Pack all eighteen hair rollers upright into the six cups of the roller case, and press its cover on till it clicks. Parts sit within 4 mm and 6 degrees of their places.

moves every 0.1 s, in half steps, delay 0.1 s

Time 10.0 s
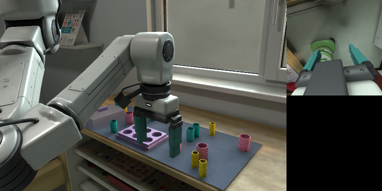C519 R506580380500600500572500430094e442554333

hold
R500496500
R500484500e500484500
R500468500e500468500
R500456500e500458500
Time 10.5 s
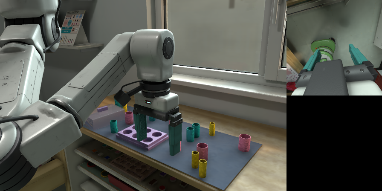C519 R506577380500600500572500430094e443552333

R500448500e504452497
R500450500e504454497
R500458500e500460500
R500458500e500460500
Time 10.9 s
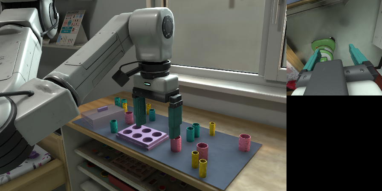C519 R506567380500600500572500430094e443543332

R500458500e500458500
R500458500e500458500
R500460500e497460501
R500460500e497458501
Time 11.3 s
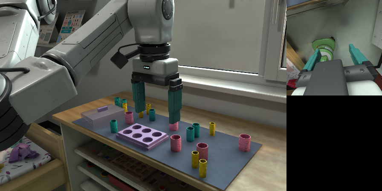C519 R506558380500600500572500430094e443534332

R500462500e497458501
R500470500e496466503
R500484500e496482503
hold
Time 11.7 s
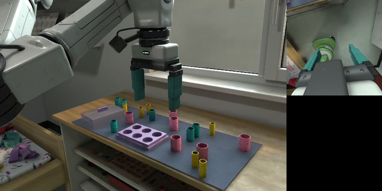C519 R506551380500600500572500430094e443525333

hold
hold
hold
hold
B502501500
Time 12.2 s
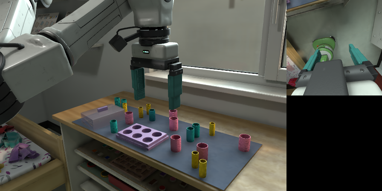C519 R506551380500600500572500430094e442525333

B508503501
R499498502 B515505501
B521507501
B526509502
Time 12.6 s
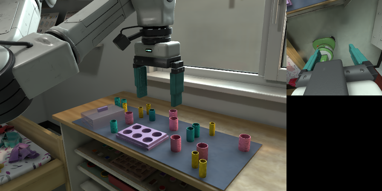C519 R508550385500600500572500431094e444525336

B532511503
B536513503
B539514503
B541514503
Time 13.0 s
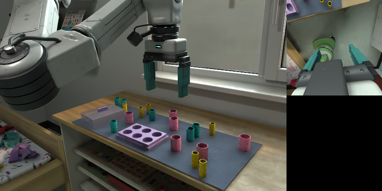C519 R514550401500600500573500431094e450525350

B542514503
B542514503
B540514503
B537513503
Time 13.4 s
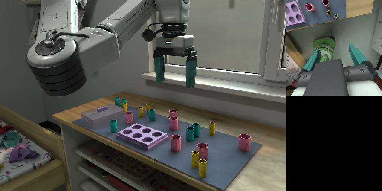C519 R522550420500600500573500432094e458525368

B533511502
B527510502
B521508502
B515505501
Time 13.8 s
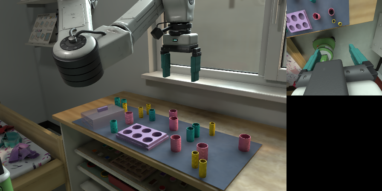C519 R528550434500600500574500432094e465525383

B509503501
hold
hold
hold
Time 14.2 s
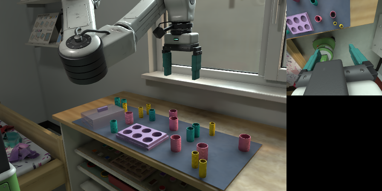C519 R529550437500600500574500433094e467525388

hold
R495530509500500500460e490526513
R490562517500500500460e480554528
R484584528500500500460e468566537
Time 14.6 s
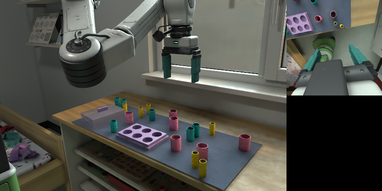C519 R528555438500600500574500433094e466527389

R480594532e464548528
R478600536e464536523
R479600537500500500460
R478598538500500500460
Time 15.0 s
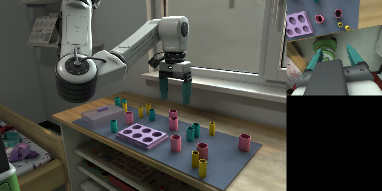C519 R524575445500600500574500433075e459538395

R476598539
R475596541
R474594545
R471590550
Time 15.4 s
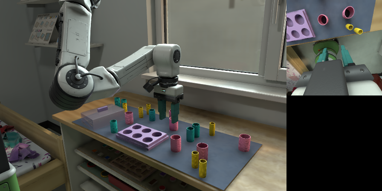C519 R519597454499600500574500433040e453545401

R468584557
R462568568e496526528
R456550578e503526531
R452526590e507530536
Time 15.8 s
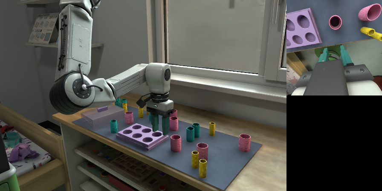C519 R511613467499600500574500433040e451551407

R450508596
R451498599
R452498597
R454500598
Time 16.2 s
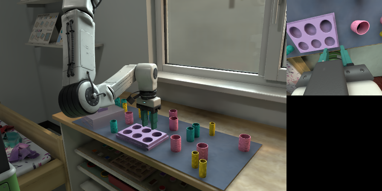C519 R501615488500600500574500432040e453558416

R456500599
R456498602e516536573
R457498600
R459500601
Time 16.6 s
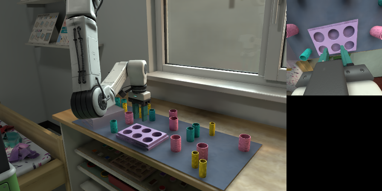C519 R490615512500600500574500433040e456568435

R461500602
R464500604
R464498604
R464498604
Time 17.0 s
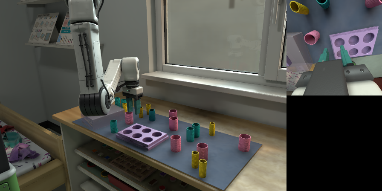C519 R483615531500600500574500432040e456572451

R466500605
R470500605
R470498605
R470498605
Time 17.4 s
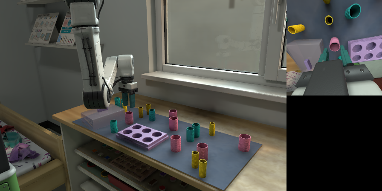C519 R476615554499600500574500433040e453574472

R472500606501500498500
R472500606
R472500602
R481504583
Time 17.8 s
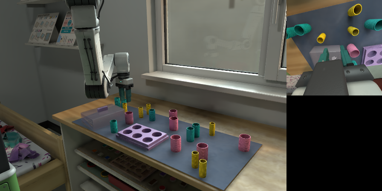C519 R470616577500600499574499433040e449571494

R487510559
R491514532e490488526
R497512510
R500508500
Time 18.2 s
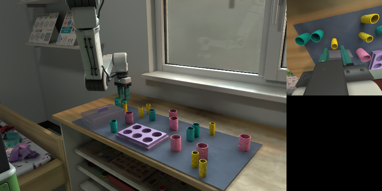C519 R467618588500600499574500433040e447566506

hold
hold
hold
R501526498
R501550498500500500484
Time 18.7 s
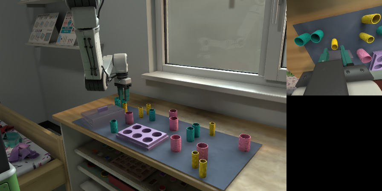C519 R467619588500600500574500433040e447566506

R501552498
R500534500
R500518500
hold
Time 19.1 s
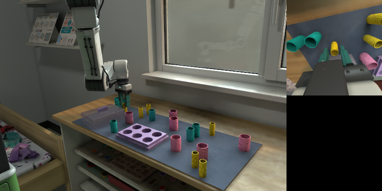C519 R467628588500600500574500433035e447566506

hold
R500500500500500500495
hold
hold
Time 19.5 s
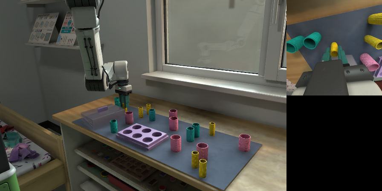C519 R467629588500600500574500433025e447566506

hold
R499468497
R502436492
R509420468
R516424443
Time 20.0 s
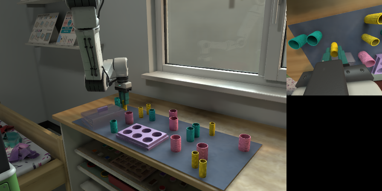C519 R468622587500600500574500433025e447567505

R522440421
R527460407
R530480398
R532490394
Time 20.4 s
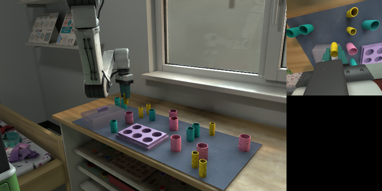C519 R472609572500600500574500433025e449571493

R531496393
R531500393
R531500393
R531502396
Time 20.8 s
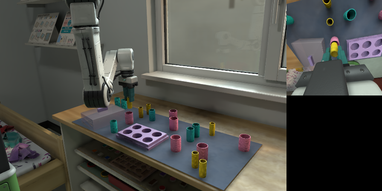C519 R479608549500600500574500433025e453574472

R530510398e514492398
R528522406e513486399
R520536433
R512546463
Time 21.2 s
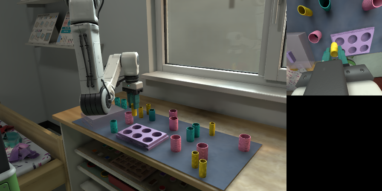C519 R485610527500600500574500433025e456572451

R503538486
R500520496
R500508500
hold
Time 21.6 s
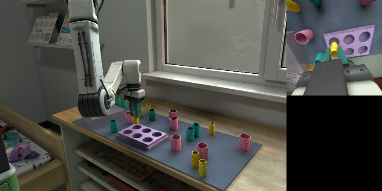C519 R486618523500600500574500433025e456571445

hold
hold
hold
R500520500
R500538500
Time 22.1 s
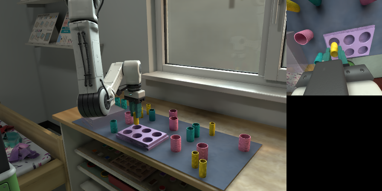C519 R487619523500600500574500433025e456571445

R500540500
R500530500
R500518500
R500510500502500501510
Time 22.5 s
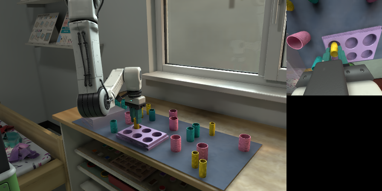C519 R487626523500600499574500433025e456571444

R498504499502500501509
hold
hold
hold
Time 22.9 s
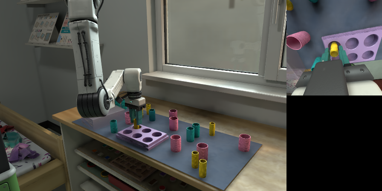C519 R486627523500600500574500432034e456571444

hold
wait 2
R500468500
R499438506
R489440535500508500500
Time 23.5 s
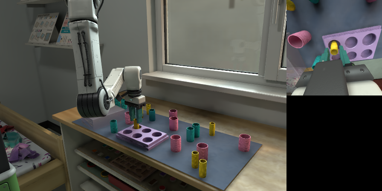C519 R486623523500600501574501433034e456571444

R476460567498518499515
R467480591498524499500
R464492599500524500500
R462498603500522500500
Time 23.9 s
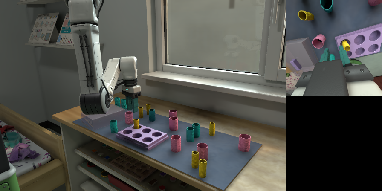C519 R480615540500600500563500422034e454574462

R462500603500522500500
R463500603500522500500
R464498604502522501500
R464498604502522501500
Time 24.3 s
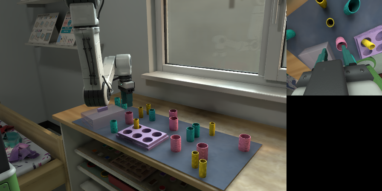C519 R473615560500600499551500414049e452574478

R462500603500524500500
R462498603501524498500e477474593
R462498603503522499500e476468592
R461498602502522501500
